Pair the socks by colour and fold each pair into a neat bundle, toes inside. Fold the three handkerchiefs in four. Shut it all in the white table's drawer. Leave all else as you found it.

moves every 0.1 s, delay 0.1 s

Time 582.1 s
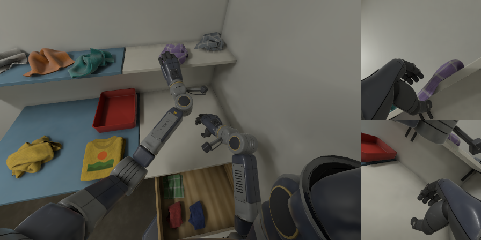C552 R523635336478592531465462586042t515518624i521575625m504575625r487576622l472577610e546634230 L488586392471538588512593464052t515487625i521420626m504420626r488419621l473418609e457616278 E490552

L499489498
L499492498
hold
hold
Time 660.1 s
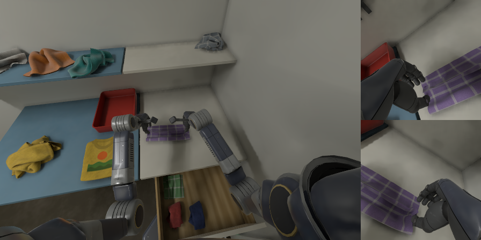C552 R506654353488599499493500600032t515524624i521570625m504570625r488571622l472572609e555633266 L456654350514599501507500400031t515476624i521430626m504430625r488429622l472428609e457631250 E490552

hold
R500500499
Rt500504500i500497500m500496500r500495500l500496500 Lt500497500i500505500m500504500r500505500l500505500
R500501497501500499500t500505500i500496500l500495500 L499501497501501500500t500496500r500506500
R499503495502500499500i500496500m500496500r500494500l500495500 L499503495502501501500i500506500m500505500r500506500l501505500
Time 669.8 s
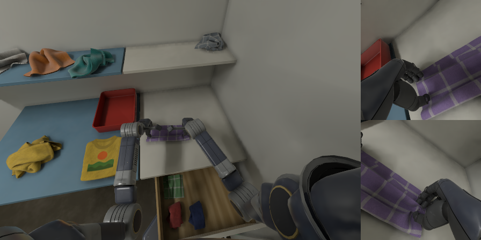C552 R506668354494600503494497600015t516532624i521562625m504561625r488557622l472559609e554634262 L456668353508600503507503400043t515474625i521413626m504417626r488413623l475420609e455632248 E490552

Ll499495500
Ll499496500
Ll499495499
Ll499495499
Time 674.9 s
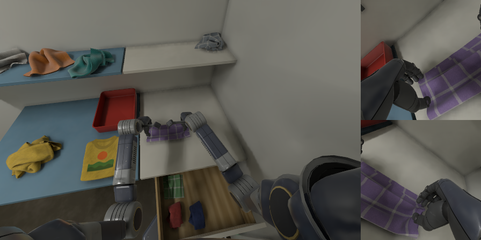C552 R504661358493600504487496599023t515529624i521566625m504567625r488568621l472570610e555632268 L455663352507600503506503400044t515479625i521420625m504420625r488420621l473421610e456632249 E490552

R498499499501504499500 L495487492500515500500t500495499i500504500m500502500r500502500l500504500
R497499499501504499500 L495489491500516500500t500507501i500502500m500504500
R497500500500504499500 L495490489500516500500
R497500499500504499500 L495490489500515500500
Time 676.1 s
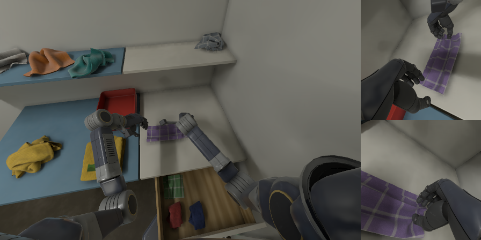C552 R502662358498600507506493600025t515527624i521567625m504567625r488568621l472570610e552632270 L449648342505600501441504420037t515479624i521427625m504427625r488426621l473425609e450630256 E490552

R499504498501504500500 L497495492501515502500
R498505498500503499500 L498497493501515501500
R499508499 L499499495501514500500
R500509499 L499500496500512500500
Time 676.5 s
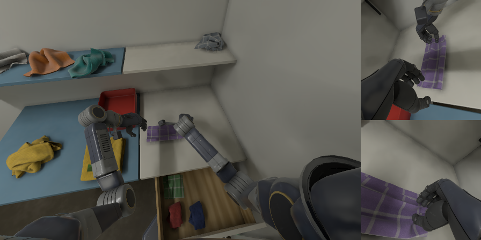C552 R502664358498600508511493599025t515527624i521567625m504567625r488568621l472570610e552632270 L447645339503600502423503436037t515479624i521427625m504427625r488426621l473425609e448629260 E490552

R500509499 L500500496500510500500
R499507499 L500500497500507500500
R499504498 L499500498500504500500
hold
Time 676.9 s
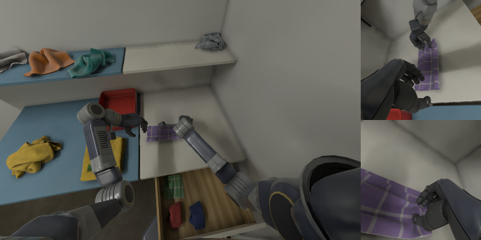C552 R502667358499600507511493599025t515527624i521567625m504567625r488568621l472570610e552632269 L448645338503600502415503448037t515479624i521427625m504427625r488426621l473425609e447628262 E490552

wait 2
R500501499
R500502499t500499500
R499503499
R499504499
hold
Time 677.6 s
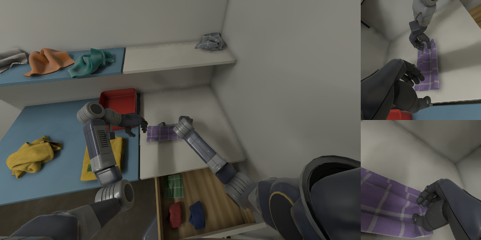C552 R502668358499600508511493599025t515527624i521567625m504567625r488568621l472570610e551632269 L447645338503600502414503450037t515479624i521427625m504427625r488426621l473425609e447627263 E490552

R500503499
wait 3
Rt501499501
Ri500512500m500511500r500513500l502511500
Ri500518501m500515502r501517502l503514499
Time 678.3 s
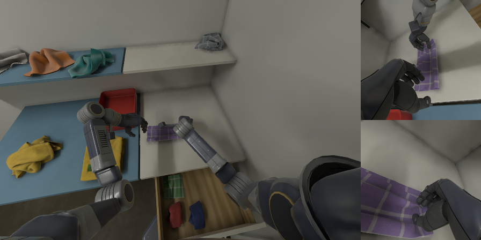C552 R502668358498600507511493599025t515527624i521567625m504567625r488568621l472570610e551632269 L447645338503600502414503450037t515479624i521427625m504427625r488426621l473425609e447627263 E490552

Ri500518501m500515502r501517502l502513499
Ri500516500m500515501r500517500l501510499
Ri500513499m500514499r499516498
Ri500511499m500513498l499506499
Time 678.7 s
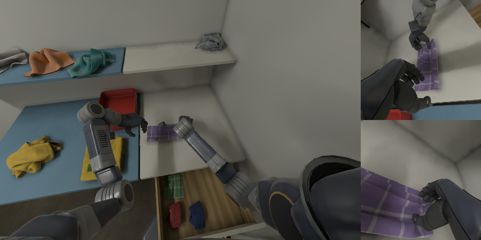C552 R502668358498600507511493599046t515527625i521590626m504587627r488591623l475587609e551632270 L447645338503600502414503450037t515479624i521427625m504427625r488426621l473425609e447627263 E490552

Rm500510498l499507498
Rt500499500l498507498
Rl499505498
Rl499505498
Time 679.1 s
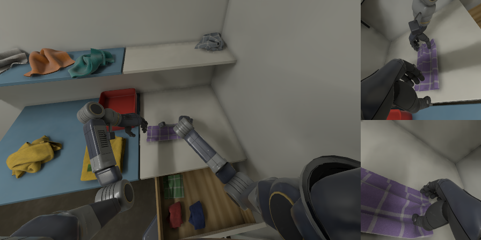C552 R502668358498600507511493599057t515527625i521598626m504598625r487599621l473594607e551632270 L447645338503600502414503450037t515479624i521427625m504427625r488426621l473425609e447627263 E490552

hold
Rl500502499
hold
R500500499
R500495499
R499492500500499500500
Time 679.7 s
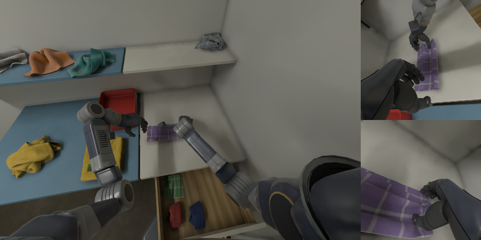C552 R502668358499600507511493599057t515526624i521598626m504599625r487599621l473598605e551632270 L447645338503600502414503450037t515479624i521427625m504427625r488426621l473425609e447627263 E490552

R499493501499495500500
R500496502498493499500
R500497503498492499500
R500498503498492499500
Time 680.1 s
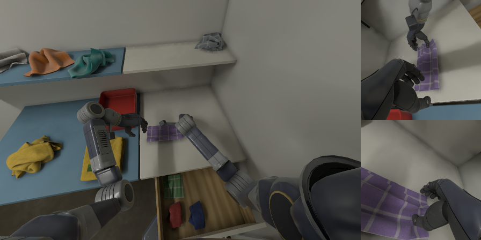C552 R502665359499600505504495600058t515526625i521598626m504599625r487599621l473599605e552632271 L447645338503600502414503450037t515479624i521427625m504427625r488426621l473425609e447627263 E490552

R500499502498493499500
R500500501499496499500
hold
hold
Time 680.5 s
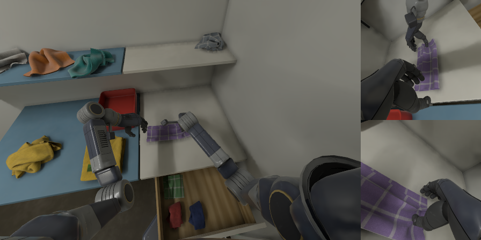C552 R502665360500600502495498600058t515526625i521598626m504599625r487599621l473599605e553631272 L447645338503600502414503450037t515479624i521427625m504427625r488426621l473425609e447627263 E490552

R499499499500500500500t499491500i500496500m500509500r500506500l500504498
Ri501485502m500512499r500510499l498510495
Rm500511499r500510498
Ri500487500m500509499r500509498
Rm500505500
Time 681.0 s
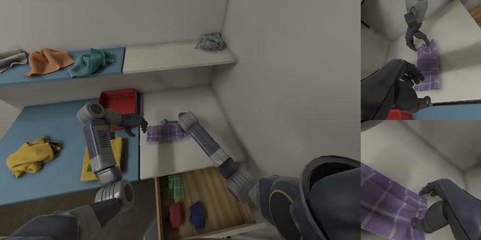C552 R502665360500600502495498600065t514519625i521589627m504608625r487607621l472605602e553631273 L447645338503600502414503450037t515479624i521427625m504427625r488426621l473425609e447627263 E490552

Ri500495499
Ri500496499
hold
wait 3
R500502499500498500500
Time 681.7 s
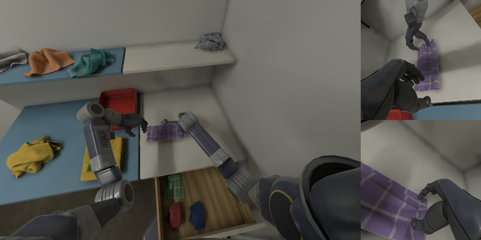C552 R502665360500600502495498600064t514517625i521577625m504615624r487614619l471608600e553631273 L447645338503600502414503450037t515479624i521427625m504427625r488426621l473425609e447627263 E490552

R500505500499497500500
R500506500499497500500
R499505500499497500500
R499505500499497500500
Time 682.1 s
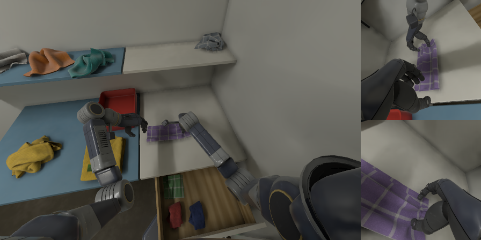C552 R502667361500600501492499600064t514517625i521577625m504615624r487614619l471608600e553631273 L447645338503600502414503450037t515479624i521427625m504427625r488426621l473425609e447627263 E490552

R500504500500497500500
hold
hold
hold
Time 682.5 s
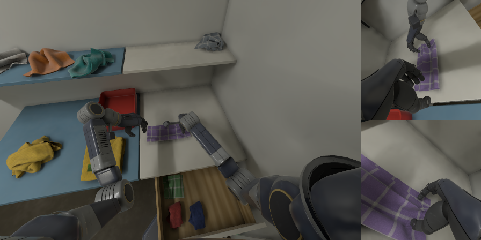C552 R502668361499600500488500599064t514517625i521577625m504615624r487614619l471608600e553631273 L447645338503600502414503450037t515479624i521427625m504427625r488426621l473425609e447627263 E490552

hold
R499500499
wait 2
R500499499
Rt501507500i500493500
Rt502520500i501492501
Rt502522499i501492501
Rt502520498i500491500
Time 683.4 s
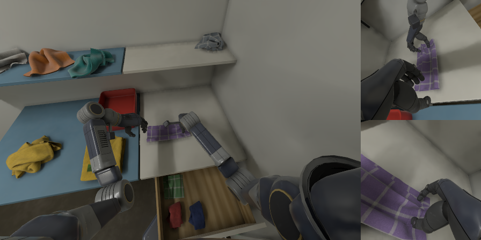C552 R502668361500600500488500599055t515523625i521572626m504615624r487614619l471608600e553631273 L447645338503600502414503450037t515479624i521427625m504427625r488426621l473425609e447627263 E490552

Ri500489499
Ri499488498
Ri499488497
Ri499490497
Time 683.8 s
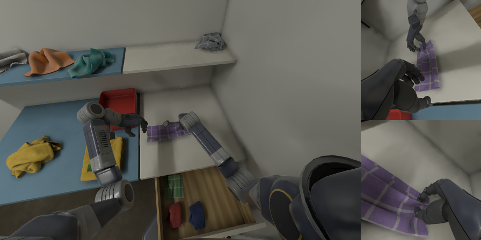C552 R502668361499600500488500599030t517543623i522560626m504615624r487614619l471608600e553631273 L447645338503600502414503450037t515479624i521427625m504427625r488426621l473425609e447627263 E490552

hold
hold
hold
hold
R499496498501500500500
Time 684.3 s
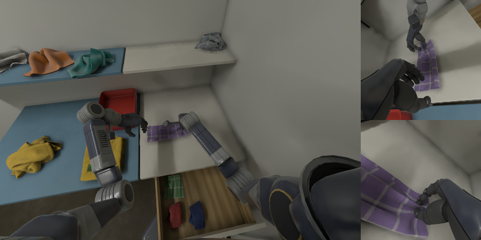C552 R502668361499600500488500599029t516541624i521555624m504615624r487614619l471608600e553631273 L447645338503600502414503450037t515479624i521427625m504427625r488426621l473425609e447627263 E490552

R500491497503500500500
R500488496506500500500
R500487495507500500500
R499489495508500501500
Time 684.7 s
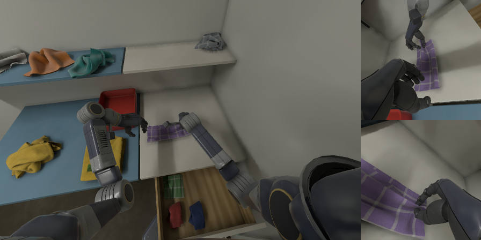C552 R502664360499600506488493599029t516541624i521555624m504615624r487614619l471608600e553632270 L447645338503600502414503450037t515479624i521427625m504427625r488426621l473425609e447627263 E490552

R500490495508500501500
R500492495508500501500
R500494495508500501500
R500496495506500500500
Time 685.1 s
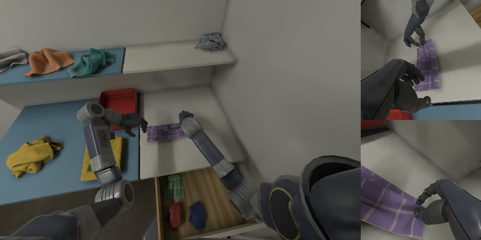C552 R502660359498599517488483598029t516541624i521555624m504615624r487614619l471608600e553634263 L447645338503600502414503450037t515479624i521427625m504427625r488426621l473425609e447627263 E490552

R499497496505500500500
hold
hold
hold
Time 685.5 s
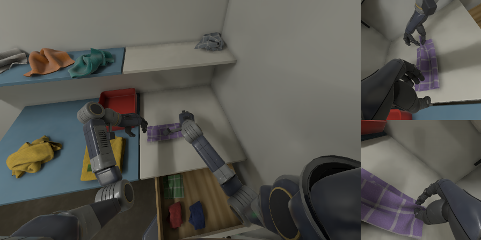C552 R502659358497597524488476596029t516541624i521555624m504615624r487614619l471608600e553634259 L447645338503600502414503450037t515479624i521427625m504427625r488426621l473425609e447627263 E490552

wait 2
R500503498
R500507498
R501509497
R501510497
